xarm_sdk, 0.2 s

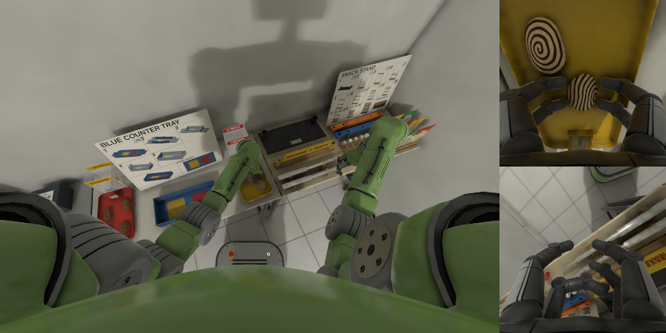R 429 -400 160, 0 0 -100, 26 97 0, 26, tips 18 -21 146, 18 22 146, -18 17 145, -18 22 97. L 466 6 2, 0 0 -100, -34 94 0, 44, tips 18 30 131, 18 -30 131, -18 -30 131, -18 30 131. Base. Head 0 62. Camera 98 -1 819, 47 0 -88, 0 -100 0
right.set_servo_cartesian([429.2, -399.7, 159.8, 179.8, -0.2, 164.9])
right.set_gripper_position(176)
right.move_thumb(17.9, -20.6, 146.1)
right.move_index(18.4, 21.5, 146.2)
right.move_middle(-18.4, 16.8, 145.1)
right.move_ring(-18.4, 21.7, 97.3)
left.set_servo_cartesian([466.4, 5.6, 2.5, 179.9, 0.0, -160.4])
left.set_gripper_position(296)
left.move_thumb(18.2, 30.1, 131.2)
left.move_index(18.4, -29.8, 130.7)
left.move_middle(-18.4, -29.9, 130.8)
left.move_ring(-18.4, 29.5, 130.8)
base.move(0.0, 0.0, 0.0)
head.move(0.1, 61.8)

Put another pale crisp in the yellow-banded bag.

right.set_servo_cartesian([428.7, -399.7, 160.0, 179.8, -0.1, 164.9])
right.set_gripper_position(179)
right.move_thumb(18.3, -20.4, 146.2)
right.move_index(18.4, 21.0, 147.0)
right.move_middle(-17.4, 16.1, 144.5)
right.move_ring(-18.4, 21.8, 97.2)
left.set_servo_cartesian([466.2, 5.5, 1.5, 179.9, 0.1, -160.4])
left.set_gripper_position(297)
left.move_index(18.4, -30.1, 130.8)
left.move_middle(-18.4, -29.6, 130.9)
left.move_ring(-18.4, 29.6, 131.1)
